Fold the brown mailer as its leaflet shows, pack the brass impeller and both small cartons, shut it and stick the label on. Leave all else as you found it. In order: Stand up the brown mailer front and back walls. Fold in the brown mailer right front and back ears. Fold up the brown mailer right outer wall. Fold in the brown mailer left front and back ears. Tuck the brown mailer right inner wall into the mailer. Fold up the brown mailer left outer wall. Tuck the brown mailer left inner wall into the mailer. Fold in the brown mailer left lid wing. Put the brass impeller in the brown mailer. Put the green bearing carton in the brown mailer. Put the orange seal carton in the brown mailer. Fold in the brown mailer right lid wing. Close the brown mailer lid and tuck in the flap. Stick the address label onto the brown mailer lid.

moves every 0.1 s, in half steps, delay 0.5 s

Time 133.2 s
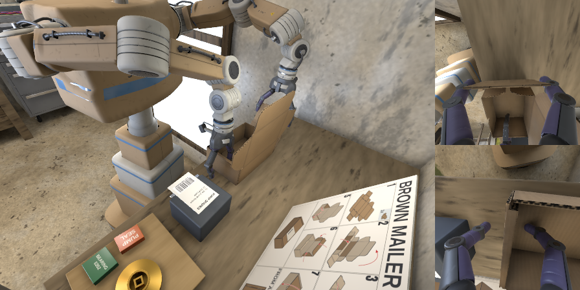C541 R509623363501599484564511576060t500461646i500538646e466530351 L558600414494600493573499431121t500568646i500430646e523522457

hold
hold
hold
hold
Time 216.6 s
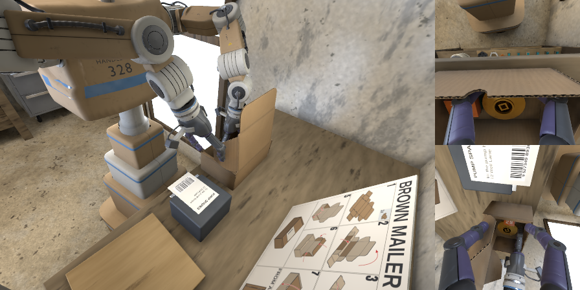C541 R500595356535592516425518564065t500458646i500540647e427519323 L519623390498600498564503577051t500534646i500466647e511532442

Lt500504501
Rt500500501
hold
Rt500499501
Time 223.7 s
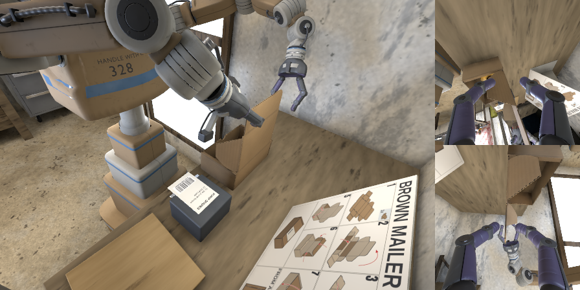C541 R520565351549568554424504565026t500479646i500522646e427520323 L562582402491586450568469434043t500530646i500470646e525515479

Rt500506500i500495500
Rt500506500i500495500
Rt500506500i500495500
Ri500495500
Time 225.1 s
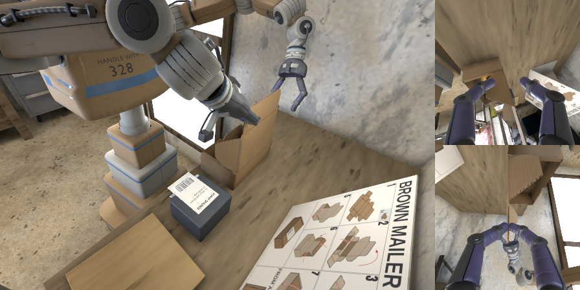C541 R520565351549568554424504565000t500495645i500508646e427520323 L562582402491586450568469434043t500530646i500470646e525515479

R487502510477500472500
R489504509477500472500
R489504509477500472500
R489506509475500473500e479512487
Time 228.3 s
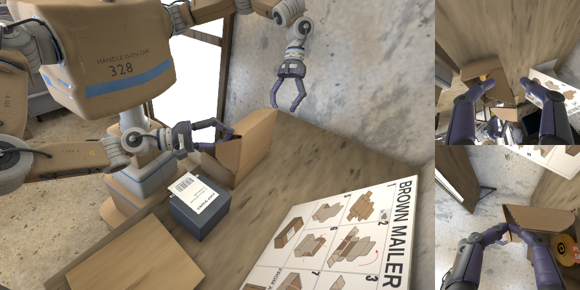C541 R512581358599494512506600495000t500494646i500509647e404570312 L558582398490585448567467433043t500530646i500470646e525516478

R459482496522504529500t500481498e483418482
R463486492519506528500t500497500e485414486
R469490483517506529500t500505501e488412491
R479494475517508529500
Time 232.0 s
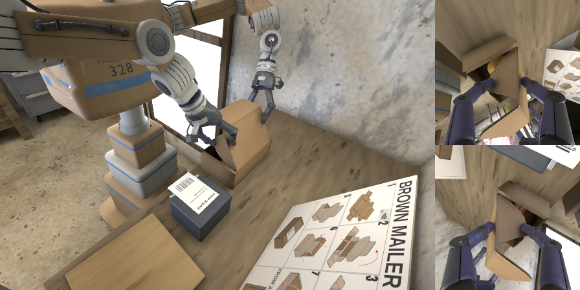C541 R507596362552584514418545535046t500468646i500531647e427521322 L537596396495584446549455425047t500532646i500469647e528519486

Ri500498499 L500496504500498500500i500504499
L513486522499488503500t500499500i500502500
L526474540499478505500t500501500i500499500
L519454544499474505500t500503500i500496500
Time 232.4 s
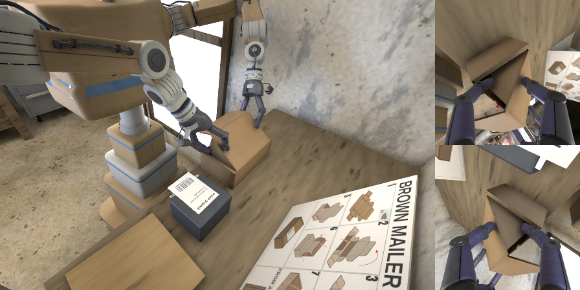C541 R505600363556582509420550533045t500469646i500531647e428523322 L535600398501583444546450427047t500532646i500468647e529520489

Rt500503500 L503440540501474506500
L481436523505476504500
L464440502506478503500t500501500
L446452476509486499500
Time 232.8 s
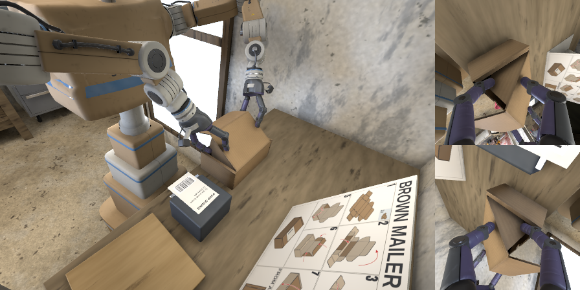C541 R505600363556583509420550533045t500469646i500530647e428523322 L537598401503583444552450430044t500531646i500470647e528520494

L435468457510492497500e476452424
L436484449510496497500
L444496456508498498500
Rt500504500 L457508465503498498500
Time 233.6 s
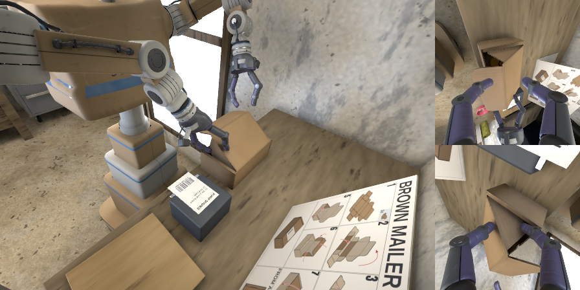C541 R505600363556583509420550533045t500469646i500530647e428523322 L524581399515587452569456442052t500534646i500466647e520504483

L494502497
Rt500503499
hold
R495496499500502500500t500497499i500504500
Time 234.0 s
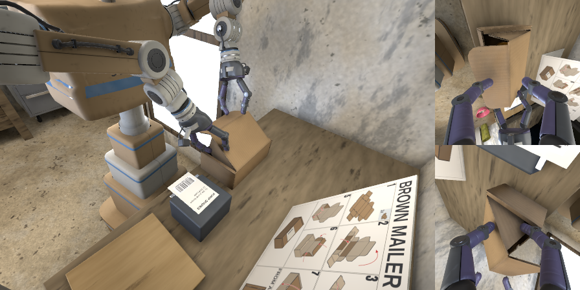C541 R505600363556583509420550533044t500469646i500530647e428523322 L517586392516587453569456442052t500534646i500466647e519506473

R480488482504514500500t500496500i500505500
R467482468507524500500t500495500i500506500e471484482
R476484470510524508500t500496500i500505500
R494494482512516521500i500502500
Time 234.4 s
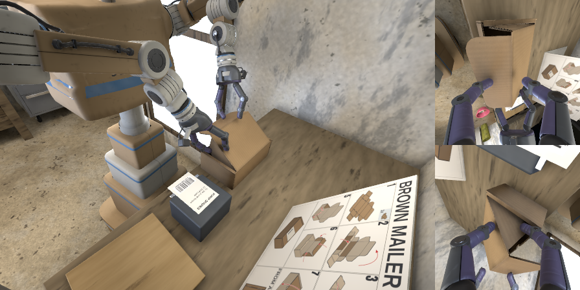C541 R505600363556583509420550533044t500470646i500530647e428523322 L516587391516587453569456442052t500534646i500466647e519506473

R508500490515512526500
R514504496516512528500
R515504498517512529500
R515504498517512529500
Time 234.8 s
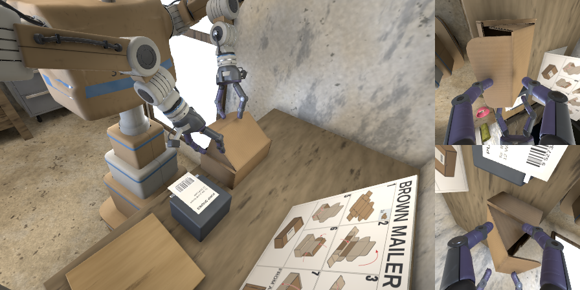C541 R500598357555584505425546546054t500465646i500535647e424520320 L516587391516587453569456442051t500534646i500466647e519506473

R515506498516510528500
R514508501513510527500
R512516505511508519500
R508524507505504509500
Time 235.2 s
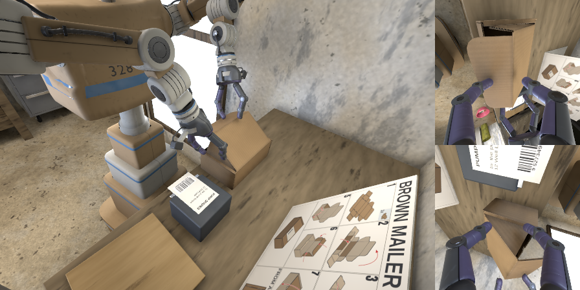C541 R503599356537592512422524558056t500464646i500536647e429520324 L516587391516587453569456442052t500534646i500466647e519506473

R505526504
R501520502500500500500
R498510501
L498500501
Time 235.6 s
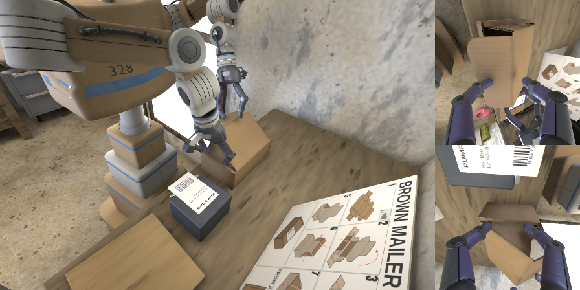C541 R506602356520596520424502565056t500464646i500536647e438523333 L516587391516587453569456442052t500534646i500466647e519506473

hold
Rt500500501i500499501 Li500499500
R497510502
L500500500
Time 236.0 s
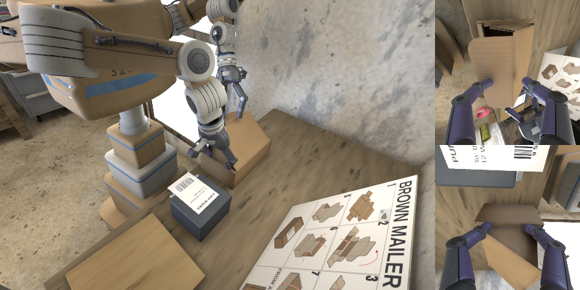C541 R507605357518596522424500565056t500464646i500536646e440525335 L516587391516587453569456442051t500534646i500466647e519506473

L506514499499502498500
Ri500499502 L511528496
L515526489497502499500
L517520485496500498500
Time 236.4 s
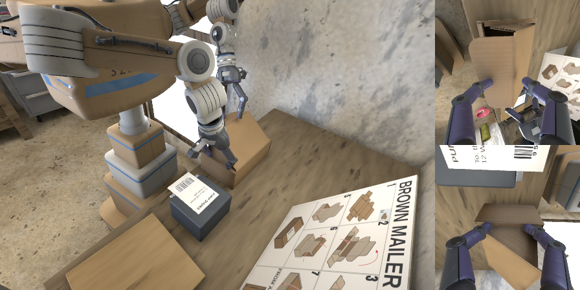C541 R507605357518596521424500565056t500464646i500537646e440525335 L516588391516587453569456442051t500534646i500466647e519506473

Rt500499500 L517516485497500495500
Ri500499501 L512516488
L504518495e502510492
Ri500499501 L498522501497500499500e501510495
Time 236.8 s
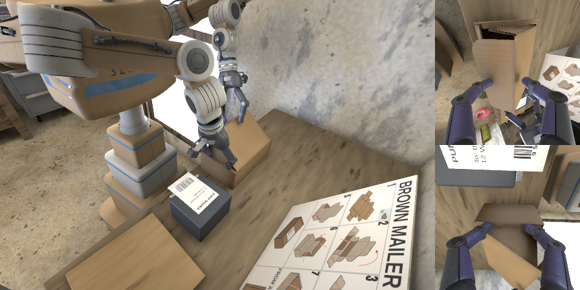C541 R507605357518596521424500565056t500464646i500536646e440525335 L518592390516586452568455441052t500534646i500466646e521510472

L498522504496500498500i500502500e505514497
L498520504499500498500t500498500i500503500e504514495
L498514501508500509500t500493499i500509499e501512490
L500508500518498519500
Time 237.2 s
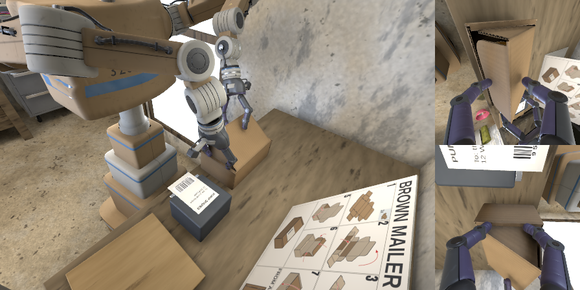C541 R507605357518596522424500565056t500463646i500536646e440525335 L521597388517586451567454442054t500534646i500464646e522513469

L498506501523500524500i500510499
L494506506525500527500t500496500
L492506507523500528500
Rt500500501 L491506508523500528500i500505499
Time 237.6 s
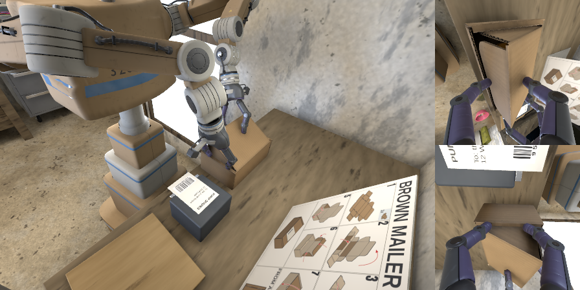C541 R507605357518596522424500565056t500463646i500536646e440525335 L521601388515587452568456441055t500534646i500463647e522515468

L489506509524500525500t500492499i500507499
Ri500499502 L489508509524500525500t500493499i500505499
L491510508522500526500t500500499i500499500
L492510507521500525500t500508501i500491501
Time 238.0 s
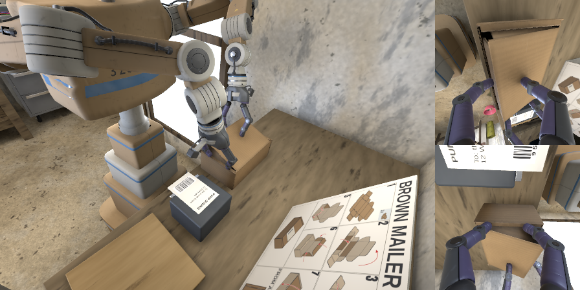C541 R507605357518596522424500565056t500463646i500536646e440525335 L520602389498595468574480436046t500532646i500470646e521516463

Ri500499501 Lt500510501
L495502503505500504500t500509502
Rt500500499 Lt500509502
R498512501 Lt500509502
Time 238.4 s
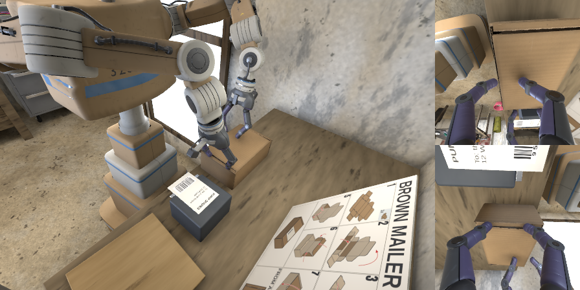C541 R507605357518596522424500565056t500464647i500536647e440525335 L518604391479597484576505435036t500527645i500475645e517519455

R497506499t500508499i500492500 L504498500500500500500t500497501i500507500
R490482494t500512500i500488500 L535472496495500496500t500490501i500512500
R479456487496500498500t500512500i500488500 L564446495489500490500
R459440482492500491500t500505500i500495499 L572430504487500486500t500488500i500512500
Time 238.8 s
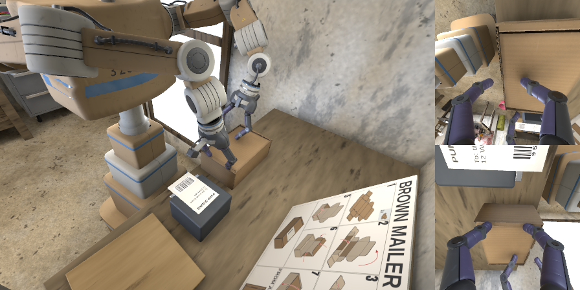C541 R507605357518596522424500565056t500463647i500536647e440525335 L517605391474596489575513435049t500532645i500466646e515521451

R441442479487500486500t500513496i500480493 L566428515490500487500t500496499i500507499
R431448473484500484500t500504500i500495500 L566428526t500485494i500521492
R432458470486500485500t500509497i500486496 L561438529501498495500t500495498i500506498
R458476483492500491500t500518493i500476489 L534462519t500486495i500518493
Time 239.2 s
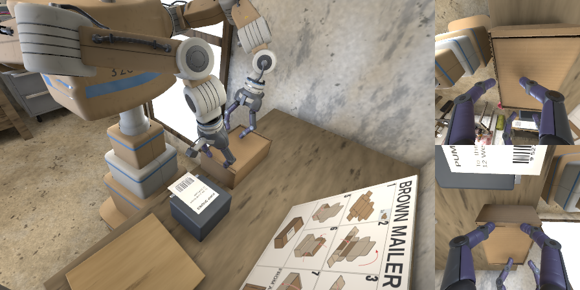C541 R505601355518596521424500565037t500473646i500527647e438522333 L526599390478596485575507435033t500524646i500475646e514518452

R486492496t500504499i500494498 L507488508t500505503i500494504
Rt500493504i500511505 Lt500497499i500507498
Lt500509504i500489505
hold
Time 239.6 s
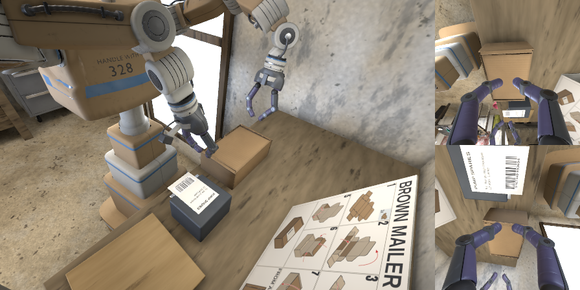C541 R492590349530595511425516564018t500481644i500516645e421515320 L541584394484597481576500435004t500512643i500491642e513511453

hold
Rt500499500i500502500 L494498506t500502501
hold
hold
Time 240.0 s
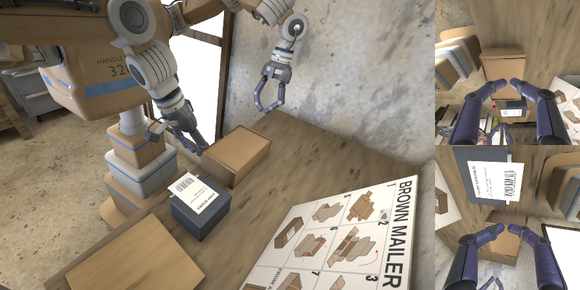C541 R491589348531595510425517564019t500481646i500517646e420515319 L542583395485597482576500435007t500514644i500490644e512511453

hold
hold
B499503496
B498511484
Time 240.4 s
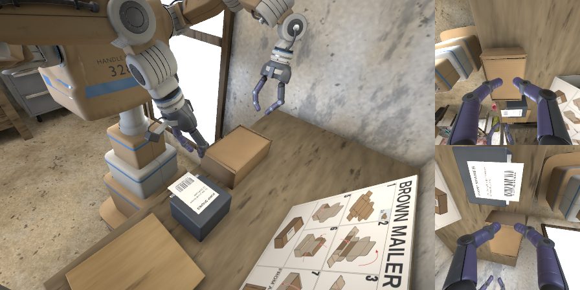C541 R490589348531595510425517564023t500480646i500520647e420515319 L542583395485597482576500435017t500518646i500484647e512510454

B497521470
B495530456
B494538444
B493544436
B493546432
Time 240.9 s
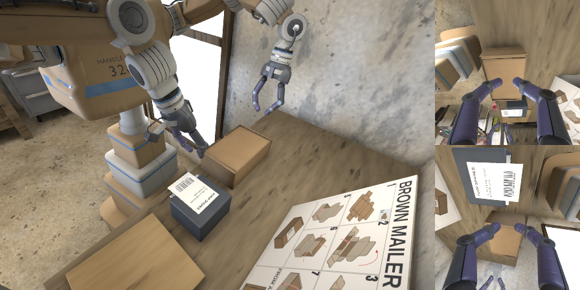C541 R489589348531595510427517566024t500479646i500520647e418515321 L542583394485597482575500433018t500518646i500483647e513510453

B493549429
B493547432
B494543437
B494536447
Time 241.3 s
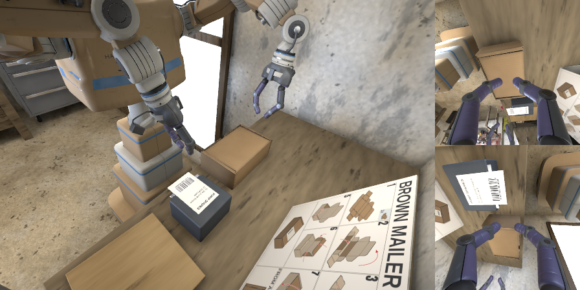C541 R481589352532595504438518577024t500479646i500520647e407515337 L541583389482597485563500422018t500518646i500483647e522510452

B495529458
B497519472
B498509488
hold
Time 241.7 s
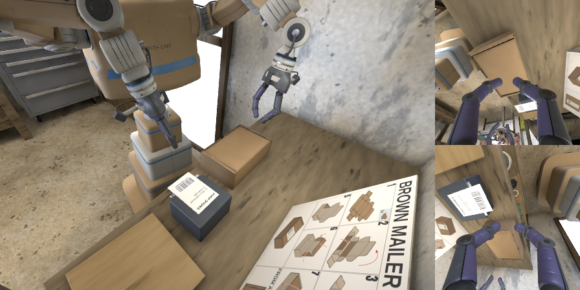C541 R472589358532595498455518588024t500479646i500520647e395515358 L537583383479597489546500411018t500518646i500483647e532511447

hold
hold
hold
R500498500508510493500 L503498510497486499500
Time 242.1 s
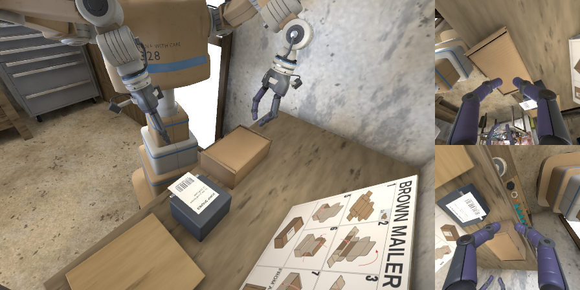C541 R469589362532595495464517591024t500479646i500520647e392515369 L536583380478597491537500407018t500518646i500483647e536511445

R498500497514522485500 L504498511496474498500
R498502497518526483500 L505496513496470498500
R498500497518524483500 L505496513496470498500
R500500496518524483500 L505496513496470498500
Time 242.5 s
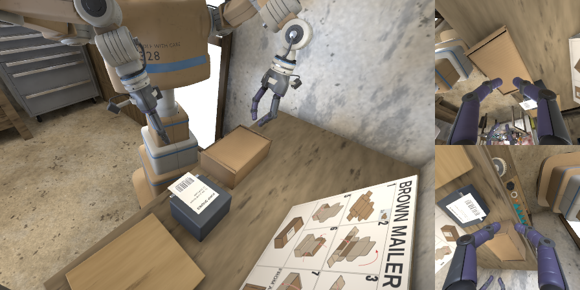C541 R468589362532595495463517591024t500479646i500520647e392515369 L536583380478597491537500407018t500518646i500483647e536510445

R500502496518526483500 L507496512496468498500
R501502497518526483500 L507496512496468498500
R499502498519524482500 L504496511497472499500
R498500497518524480500 L502498508497484499500
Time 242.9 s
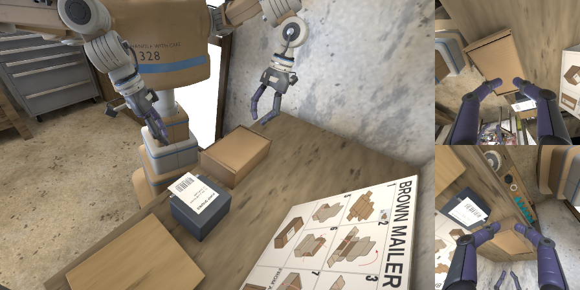C541 R468590360543591500482509598024t500479646i500520647e385520366 L537583382483597484557496418018t500518646i500483647e543509451

R500502496517526481500 L500498504
R500502496518524483500
R499502498518524483500
R499500498518526483500
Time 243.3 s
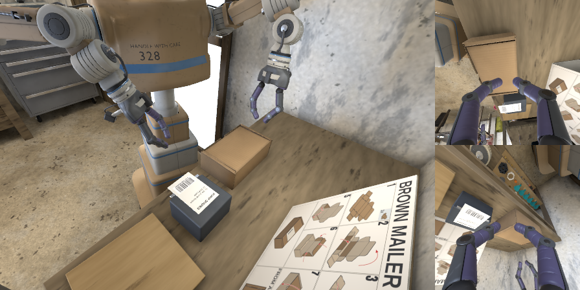C541 R469590359554584503502495600024t500479646i500520647e377527365 L539582383489597478574493433018t500518646i500483647e549508455

R499500498518526483500
R500502496517526481500
R501502497517524481500
R501502497518524483500
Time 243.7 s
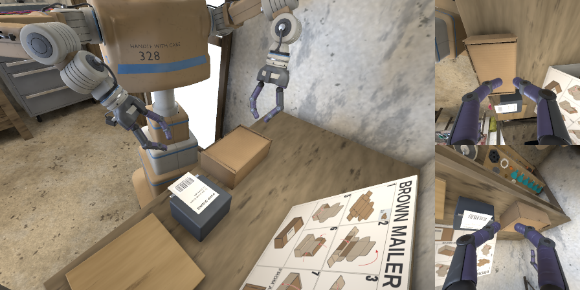C541 R469591358565576502519481596024t500479646i500520647e369534365 L539582383489597477575493435018t500518646i500483647e549509456

R501500497518526483500
R501502497518526483500e479518508
R500502500517524481500
R501500497517524481500
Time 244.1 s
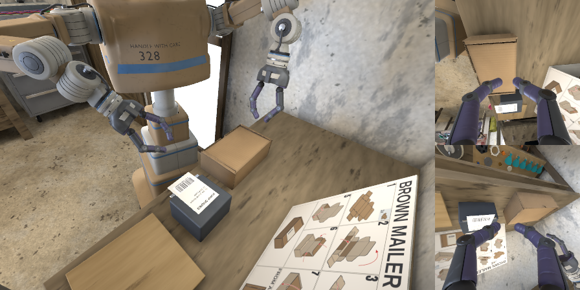C541 R469592356575566498534464587024t500479646i500520647e362541367 L539582383489597477575493435018t500518646i500483647e549509456

R501502497518524483500
R502502499518526483500
R502500499518526483500
R501500497517524481500
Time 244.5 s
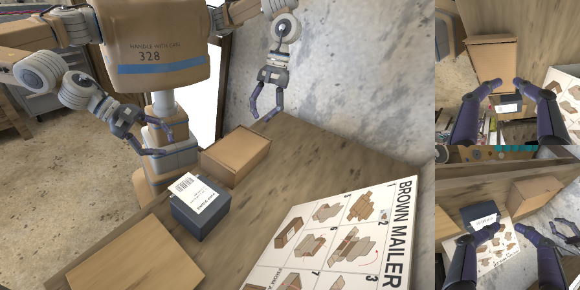C541 R469592355582556491544448573024t500479646i500520647e357545368 L539582383489597477575493435018t500518646i500483647e549509456

R501502497517526481500
R502502499518526483500
R503500501518526483500
R504500500517524481500
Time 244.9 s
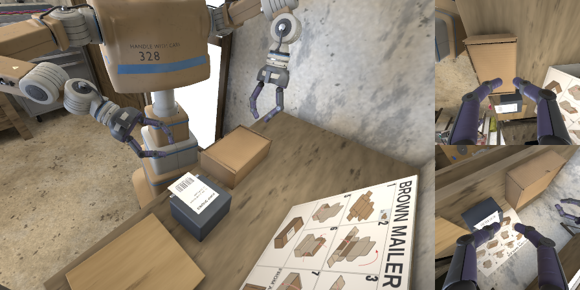C541 R470593354586548482549433556024t500479646i500520647e354550370 L539582383489597477575493435018t500518646i500483647e549509456

R504500500517524481500
R502500499518526483500
R501500497518526483500
R502500499515526482500
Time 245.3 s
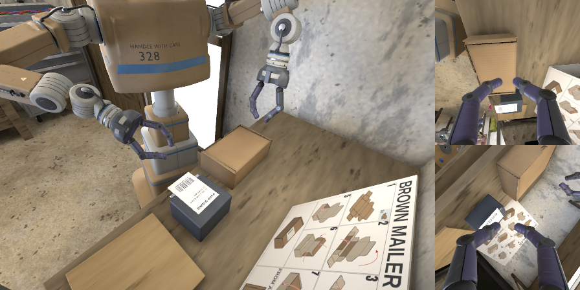C541 R470594352587539471548420536024t500479646i500520647e353556372 L539582383489597477575493435018t500518646i500483647e549509456

R503500498517526481500
R503500498518524483500
R503502498516524484500
R502508499516526484500e529540506
